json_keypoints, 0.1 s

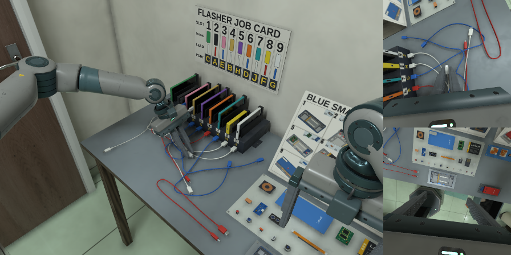R 489 -325 287, 0 0 -100, 0 -100 0, 128. L 707 172 34, 12 -42 -90, -96 18 -21, 12. Base. Camera 156 -312 756, 59 50 -64, 64 -77 -1
{"right": {"points": [489.7, -325.3, 407.5, 489.4, -251.1, 287.6, 489.5, -399.1, 287.4]}, "left": {"points": [691.9, 222.2, 141.7, 691.3, 174.5, 30.4, 721.9, 168.9, 37.3]}, "base": [0.0, 0.0, 0.000]}

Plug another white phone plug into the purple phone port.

{"right": {"points": [490.2, -325.4, 407.3, 489.8, -251.3, 287.4, 489.8, -399.3, 287.2]}, "left": {"points": [680.6, 217.1, 140.3, 708.6, 168.9, 33.6, 727.3, 168.5, 40.6]}, "base": [0.1, 0.0, 0.000]}
